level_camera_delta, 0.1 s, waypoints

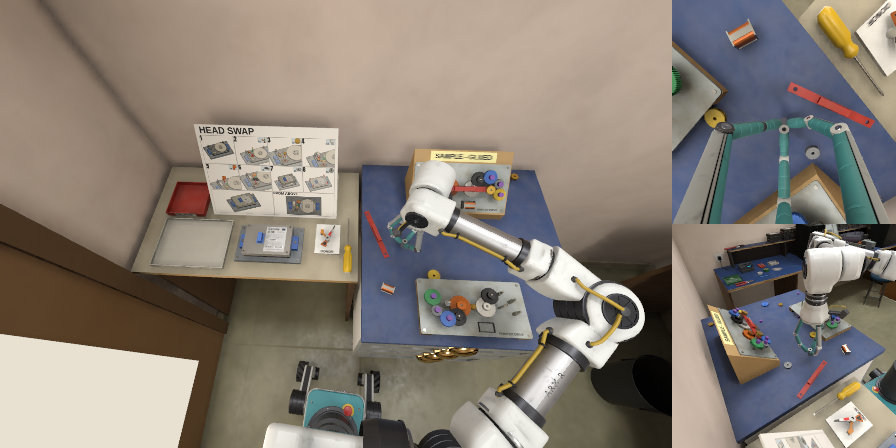R 202 787 363, 0 100 0, -22 0 98, 10, tips 0 -11 199, 10 6 199, -9 6 199. Base. Camera 829, 0 88 47, 100 0 0

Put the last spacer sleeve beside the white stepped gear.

R536473471500501500490t500510497i487493495m513491495 B500500500
